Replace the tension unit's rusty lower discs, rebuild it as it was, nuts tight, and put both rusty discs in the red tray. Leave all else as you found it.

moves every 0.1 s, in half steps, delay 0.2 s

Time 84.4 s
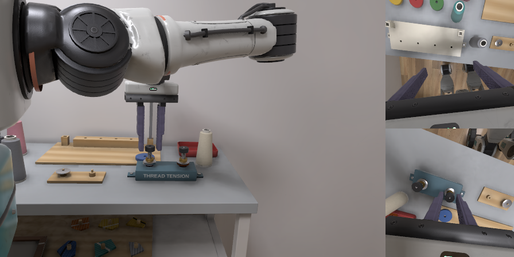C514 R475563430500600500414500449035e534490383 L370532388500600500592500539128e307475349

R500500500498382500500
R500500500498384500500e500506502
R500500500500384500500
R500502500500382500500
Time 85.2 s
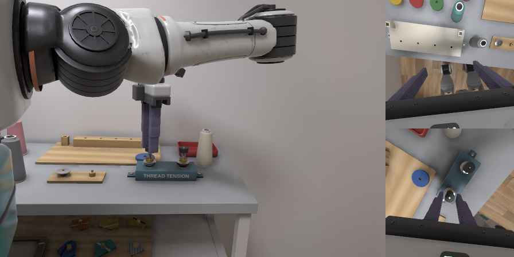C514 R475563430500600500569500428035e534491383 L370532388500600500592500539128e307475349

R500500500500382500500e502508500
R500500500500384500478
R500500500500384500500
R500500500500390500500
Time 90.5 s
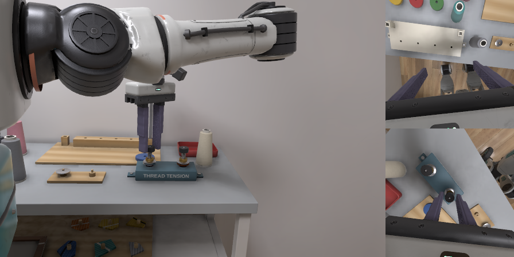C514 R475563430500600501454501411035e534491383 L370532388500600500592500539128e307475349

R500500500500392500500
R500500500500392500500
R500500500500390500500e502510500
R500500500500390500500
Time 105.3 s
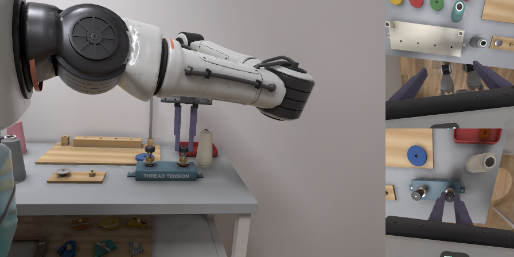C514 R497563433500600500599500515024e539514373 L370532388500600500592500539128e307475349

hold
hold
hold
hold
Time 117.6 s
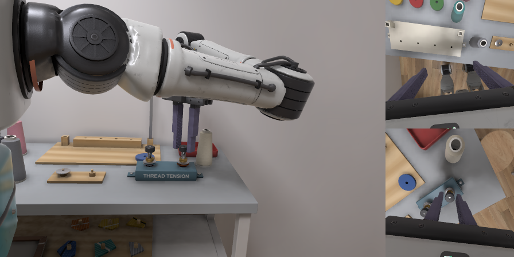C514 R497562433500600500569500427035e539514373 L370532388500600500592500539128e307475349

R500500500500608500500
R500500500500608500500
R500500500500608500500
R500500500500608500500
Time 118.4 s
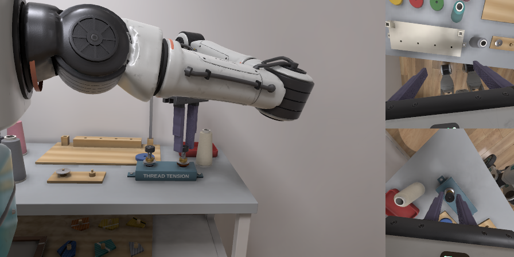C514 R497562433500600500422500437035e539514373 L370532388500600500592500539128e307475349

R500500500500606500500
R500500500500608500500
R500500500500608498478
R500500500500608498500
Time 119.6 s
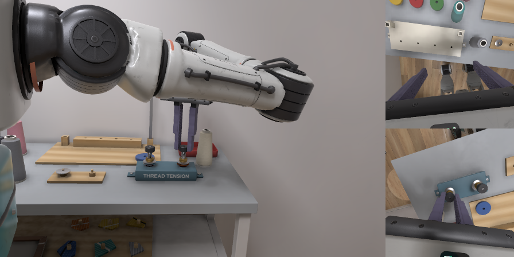C514 R497562433500600500400500509024e539515373 L370532388500600500592500539128e307476349

R500498500500392500500
R500498500500392500500
R500496500500392500500
R500496500500392500500
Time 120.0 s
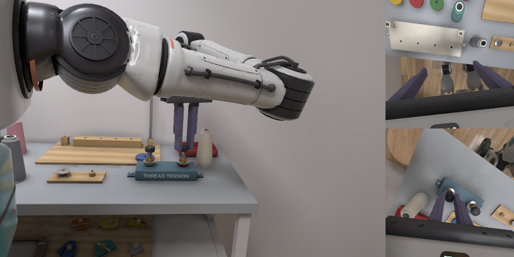C514 R497562433500600500419500441024e539514373 L370532388500600500592500539128e307475349

R500496500500392500500
R500496500500392500500
R500496500500392500500
R500496500500392500500e502488500
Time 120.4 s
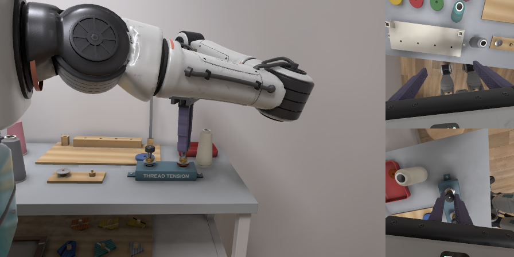C514 R498562433500600500499500400024e539514373 L370532388500600500592500539128e307475349

R500494500500392500500
R500494500500392500500
R500494500500392500500
R500494500500392500500
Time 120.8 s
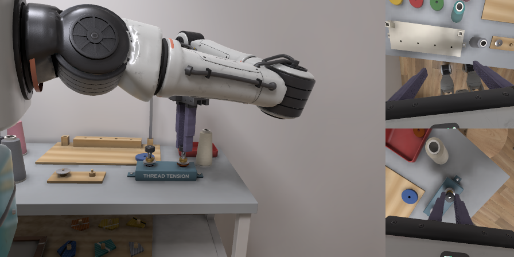C514 R497562433500600500573500431024e540513373 L370533389500600500592500539128e307476349

R500500500498392500500
R500502500498392500500
R500500500500400500500
R500500498500438500500
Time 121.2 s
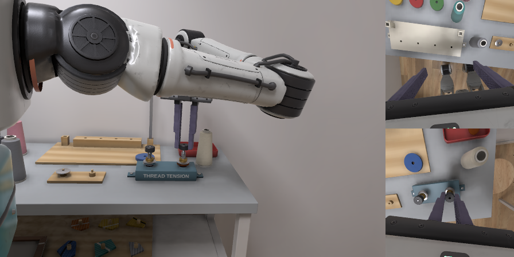C514 R497561433500600500600500497024e540513373 L370532388500600500592500539128e307475349

R500500498500478500500
R500500500
hold
R500498500
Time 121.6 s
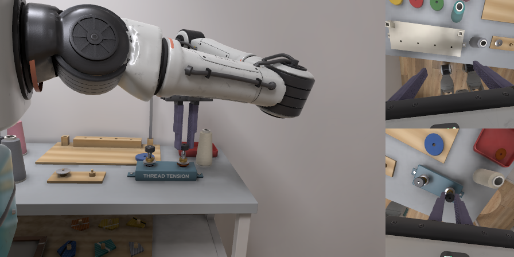C514 R497561433500600500590500544024e539513373 L370532388500600500592500539128e307476349

R498482504500508500500
R499470510500520500500
R495474522500546500500
R492488533500574500500
R491496543500592500500
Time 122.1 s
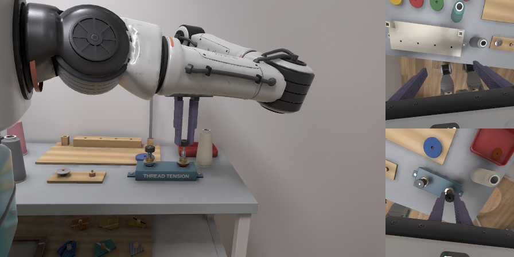C514 R497558434500600500593500537024e539510375 L370532388500600500592500539128e307476349

R491502545500602500500
R491510547502606500500e478444530
R491524547502606500500e476458530
R491556545502598500500e474470532
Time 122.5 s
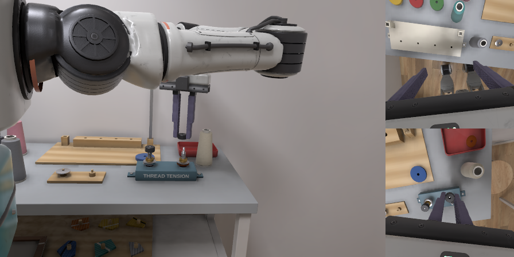C514 R495557444500600499593499462024e535492382 L370532388500600500592500539128e307475349

R491584539502584500500
R496590524502556500500
R499580510502528502500
R500554502502510502500
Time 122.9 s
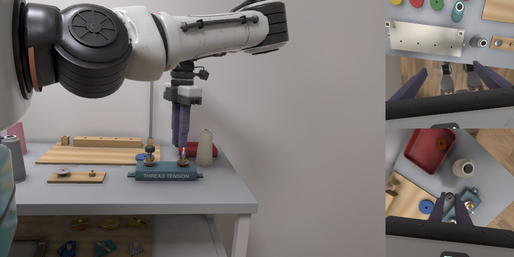C514 R493568452501600499552499415024e530487388 L370532388500600500592500539128e307475349

R500528500502502500519
R498510500
hold
hold
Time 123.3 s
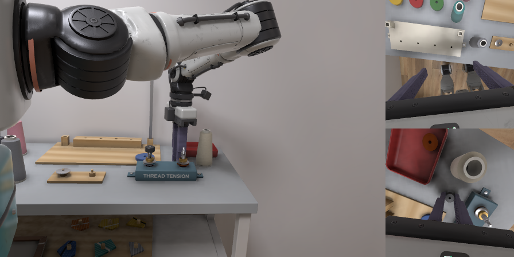C514 R493581453500600500541500409024e527487392 L370532388500600500592500538128e307475349

R500500500
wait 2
R500478500
R500452500
R502426496498506500500
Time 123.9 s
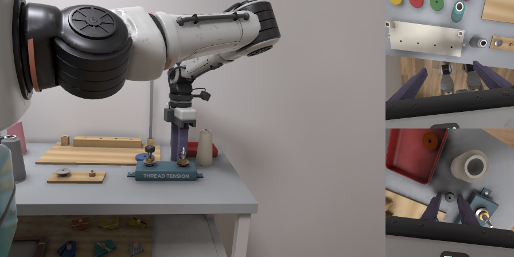C514 R493580453500600500541500409043e528487391 L370532388500600500592500539128e307476349

R503408484498512500500e520500473
R511404453500516500500
R517418421500520500500
R518450413498522500500
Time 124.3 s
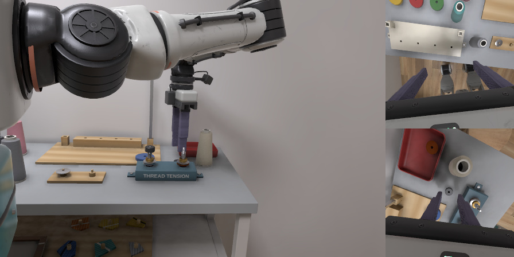C514 R494563451500600500536500407043e533489384 L370533389500600500592500539128e307476349

R517486425498522498500
R511524453498520498500
R505552480498516498500
R502570494498510498500
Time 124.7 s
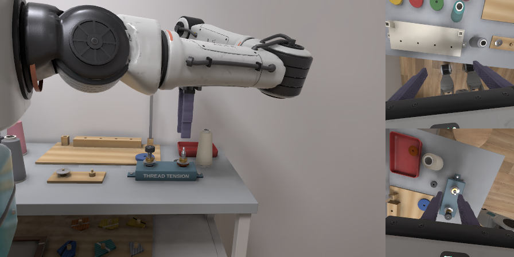C514 R497554434499600501520501402043e539512375 L370532388500600500592500539128e307476349

R500576498498506500500e503522484
R500556500e501512490
R500528500
R500510500
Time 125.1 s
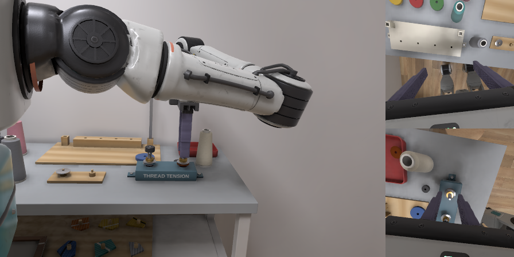C514 R498569433500600500513500401043e539518372 L370532388500600500592500539128e307475349

hold
hold
hold
R500500500500500500482
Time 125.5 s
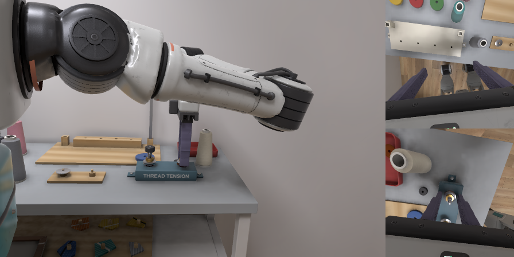C514 R498571433500600500513500401043e539518372 L370532388500600500592500539128e307475349

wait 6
R500500500500500500493
R500500500500500500504
hold
hold
hold
hold
hold
R500488500
R500472500
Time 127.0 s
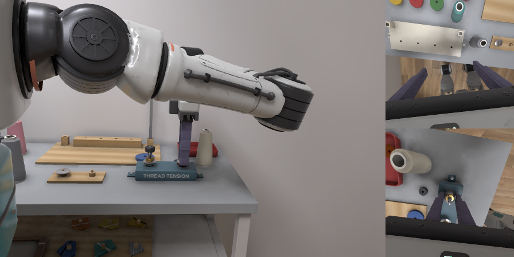C514 R498571433500600500513500401032e539518372 L370532388500600500592500539128e307475349

R500454500
R498442500
R498446500
R494460498
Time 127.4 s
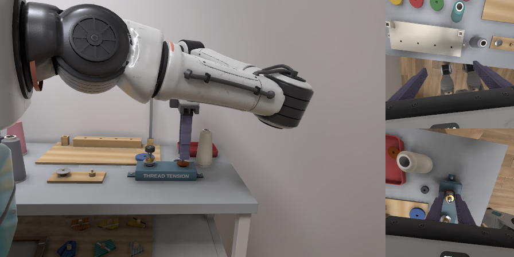C514 R498564433500600500513500401032e539515373 L370532388500600500592500539128e307475349

R478478497
R464494496
R456510495
R456526495
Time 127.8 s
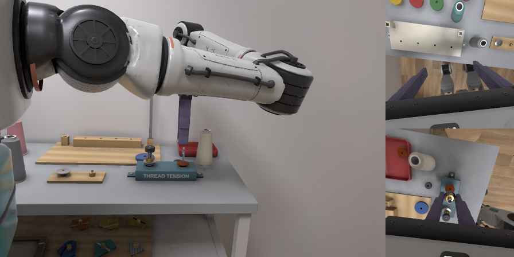C514 R495557432500600500513500401032e539511375 L370532388500600500592500539128e307475349

R470544496
R488558499
R498558500
R500548500
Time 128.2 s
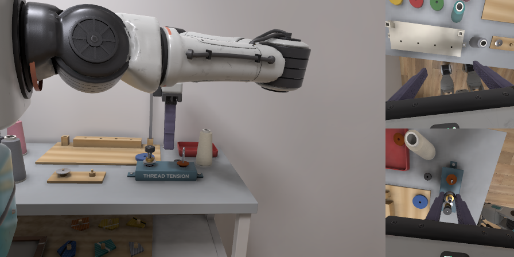C514 R487562431500600500513500401032e538503378 L370532388500600500592500539128e307475349

R500532500
R500518500
R500508500
hold
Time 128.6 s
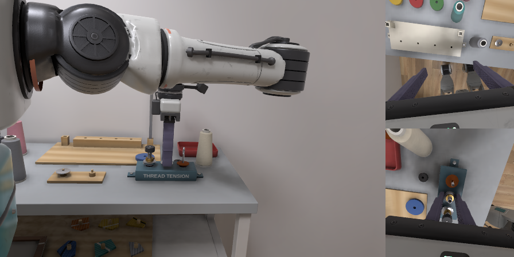C514 R487573431500600500513500401032e539505377 L370532388500600500592500539128e307475349

hold
R500500500500500500511
hold
hold
hold
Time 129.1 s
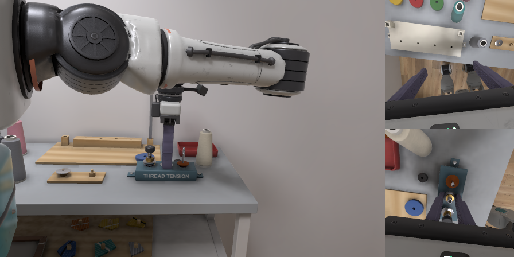C514 R487574431500600500513500401043e539505377 L370532388500600500592500539128e307475349

R506500500
R516498501
R528496504
R541496507
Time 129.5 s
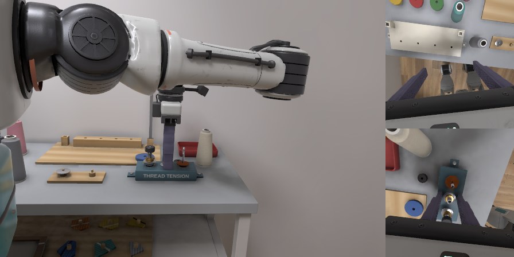C514 R488573431500600500513500401043e539508376 L370532388500600500592500539128e307475349

R542498505
R534498504
R522498503
hold
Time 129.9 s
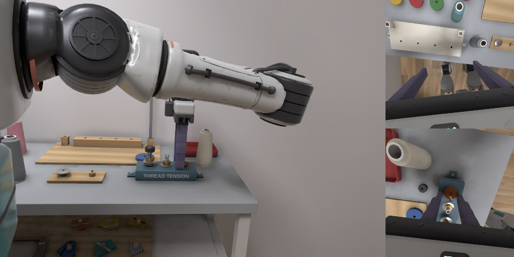C514 R496573433499600500513500401043e539518372 L370532388500600500592500539128e307475349

hold
R500500500500500498482
hold
hold
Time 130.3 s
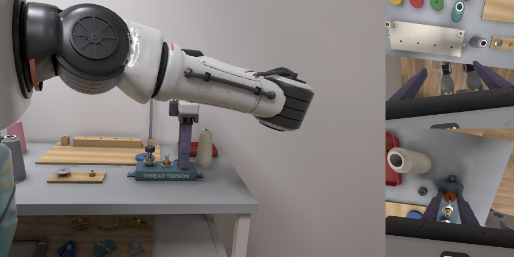C514 R498573433500600500513500401043e539518371 L370532388500600500592500539128e307475349

hold
hold
hold
R500478500500500500504
R500452500
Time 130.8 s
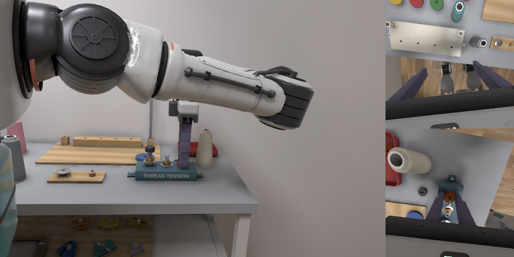C514 R498573433500600500513500401032e539518372 L370532388500600500592500539128e307475349

R500426500
R500410504
R502412524
R505428552
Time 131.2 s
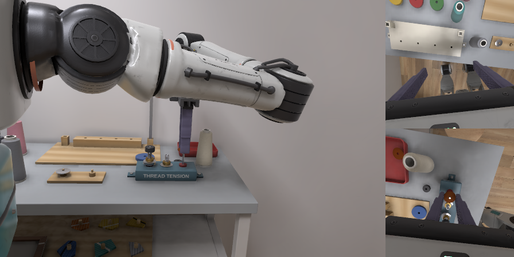C514 R498560433500600500514500401032e539515373 L370532388500600500592500539128e307475349

R512460585e473374540
R515486613500498502500e450380555
R516500627e427406575
R516508629e413440584
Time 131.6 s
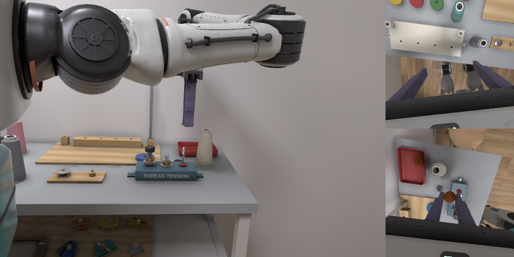C514 R499548447500600498513498401032e536492380 L370533388500600500592500539128e307475349

R514532621e411482584
R513558605504498498500
R510586567
R506598532e472534530
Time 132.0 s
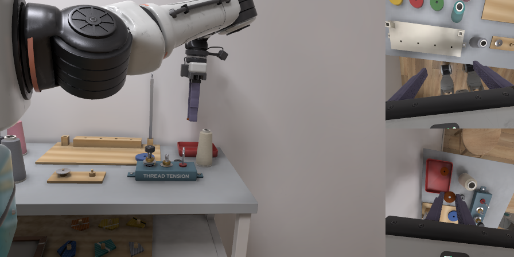C514 R502552474499600498514498401032e517478399 L370532388500600500592500539128e307475349

R507584510e491526513
R504558502e498518504
R502532498e498506502
hold
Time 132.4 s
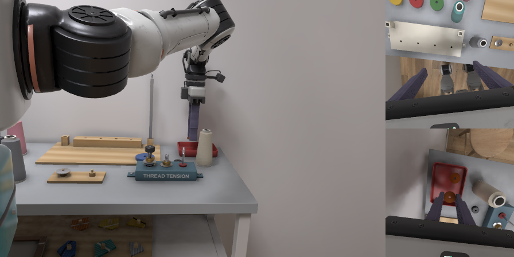C514 R503571481500600500515500401032e508486408 L370532388500600500592500539128e307475349

hold
hold
R502500500
hold
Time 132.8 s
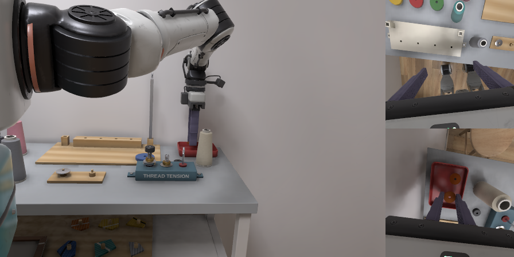C514 R503572481500600500515500401032e507486408 L370532388500600500592500539128e307475349

R500506500
R498516502
R498526502e490504505
R498532502e485504511
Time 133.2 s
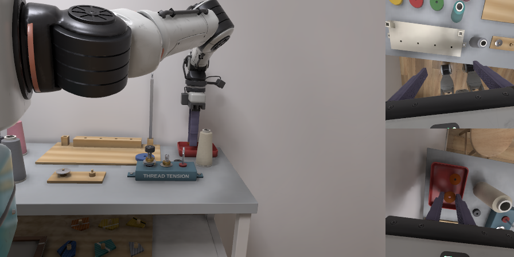C514 R503573481500600500515500401032e507486408 L370532388500600500592500539128e307475349

R498528502e486504507
R500520502e490502503
R500510500502500500510e494494502
R500502500500500500507
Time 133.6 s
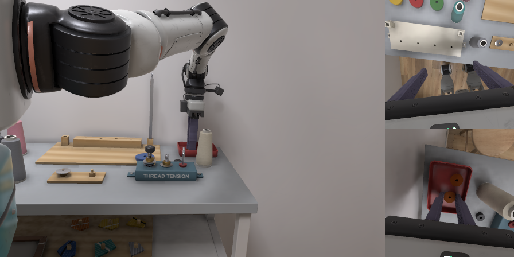C514 R503579481500600499515499401032e505487410 L370533388500600500592500539128e307475349

R500500500
hold
hold
R500500500
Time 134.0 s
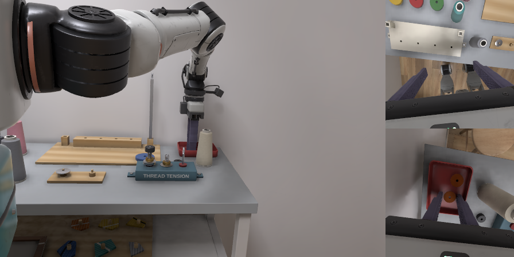C514 R503580481500600500515500401039e503487411 L370532388500600500592500539128e307475349

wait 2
R500480500500500500504
R498458494
R486432473
R473414450
R457416423
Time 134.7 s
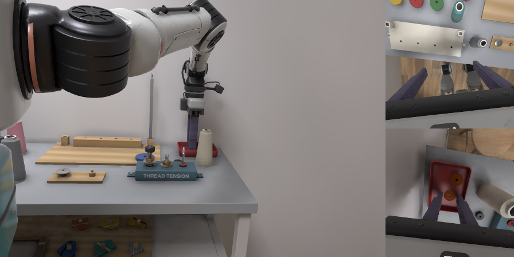C514 R503576481500600500515500401043e504484410 L370533388500600500592500539128e307476349

R441432402
R431462396
R425486401
R422500407
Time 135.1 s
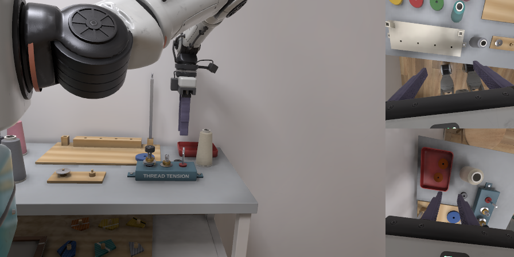C514 R492557462500600501515501401043e516466393 L370532388500600500592500539128e307476349

R416502411498502500500
R410500418
R407500426
R401502432498500502500
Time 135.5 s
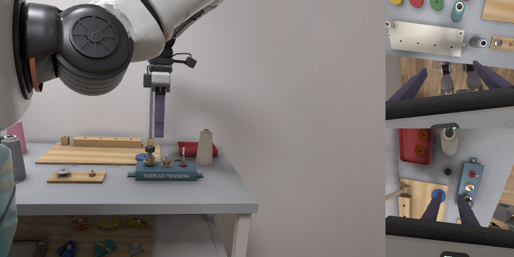C514 R474557442501600501514501401043e515458387 L370532388500600500592500539128e307476349

R396502435e468496524
R392504441e475520542
R388514449e462532559
R385540457e443546576
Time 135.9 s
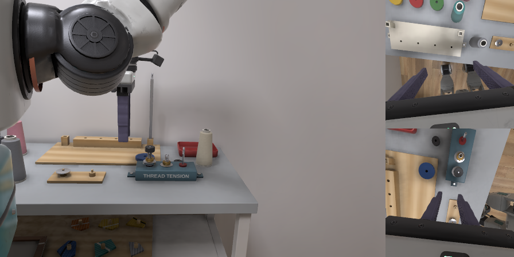C514 R455557429501600501514501401043e509455389 L370533388500600500592500539128e307476349

R387564463e421546577
R412564474e428544561
R439550484e451536541
R469528492e475522520
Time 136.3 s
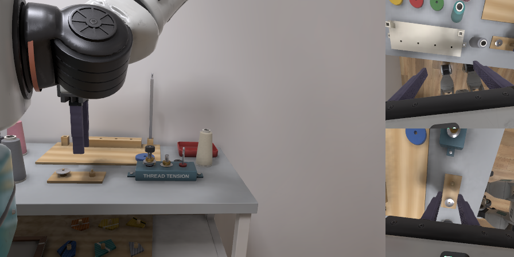C514 R431565419501600500514500401043e495462404 L370532388500600500592500539128e307475349

hold
hold
R498500500
R498502500
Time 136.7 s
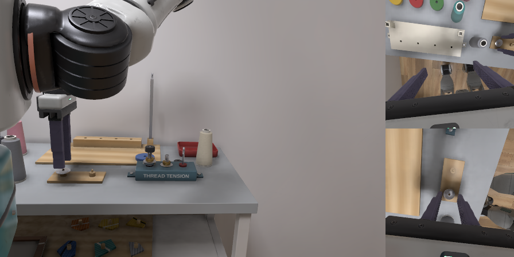C514 R423571417500600500514500401043e488467409 L370533388500600500592500538128e307476349

R500512502500502500500
R502524502
R502526502
R500522502
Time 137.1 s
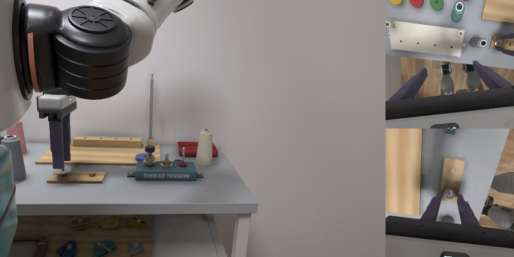C514 R423573417500600500514500401043e487468410 L370532388500600500592500539128e307476349

R500512500
hold
hold
R500500500500500500482
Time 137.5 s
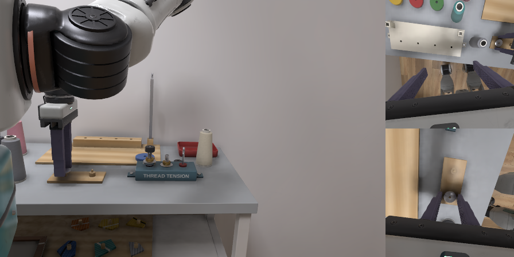C514 R423577417500600500513500401043e486469411 L370532388500600500592500539128e307476349

hold
hold
hold
hold
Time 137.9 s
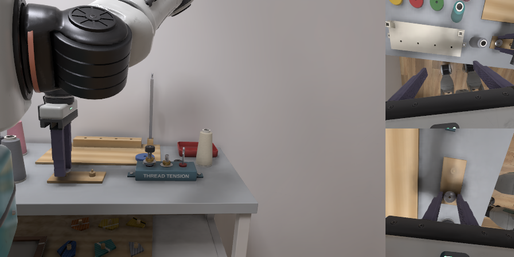C514 R423577417500600500513500401032e486469411 L370532388500600500592500539128e307476349

hold
hold
R500500500500500500504
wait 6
R502476500
R510450503
R541424509
R575412515
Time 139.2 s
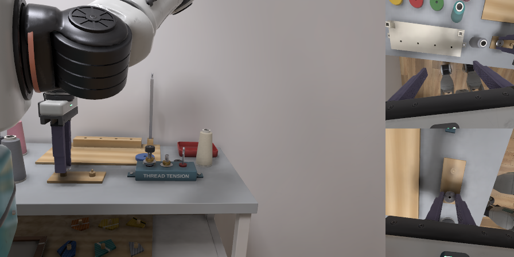C514 R424572418500600500513500401032e489467409 L370532388500600500592500539128e307476349

R608432521e621514444
R628462526e624544442
R634486527e616562438
R636498527e604578435
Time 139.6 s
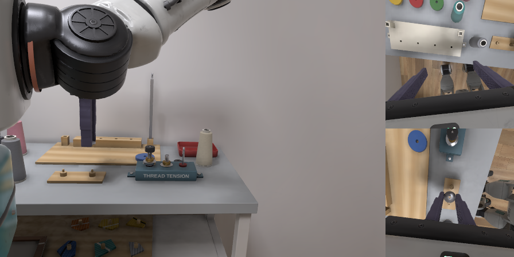C514 R442558421499600500513501401032e507467400 L370532388500600500592500539128e307476349

R636502527e590594434
R636502527e572610437
R634502527
R628504526
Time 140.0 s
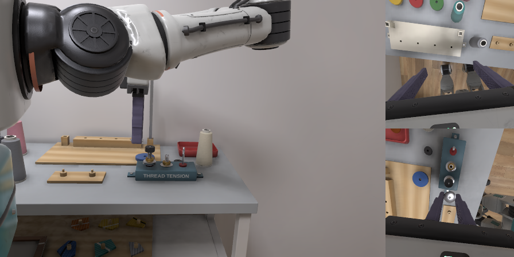C514 R471557427498600500514500401032e531485385 L370533388500600500592500539128e307476349

R601514517
R569522512
R537514508500502496500
hold
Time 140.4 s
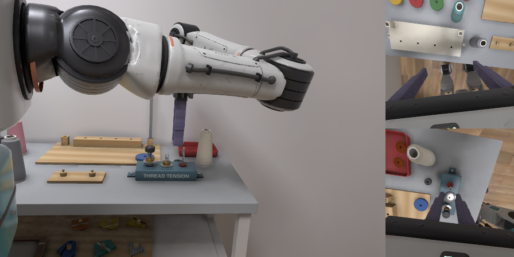C514 R496559432499600500514500401032e539513374 L370532388500600500592500539128e307476349

hold
R500502500
hold
hold
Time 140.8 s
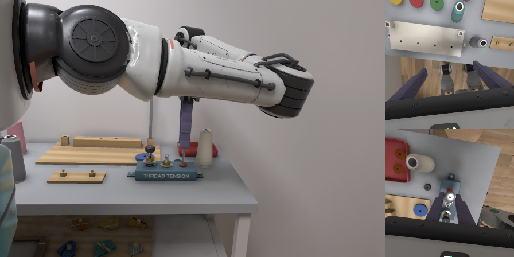C514 R497560433500600500513500401032e539513374 L370532388500600500592500539128e307476349

R500506500
R500514500
R500522500
R500524500
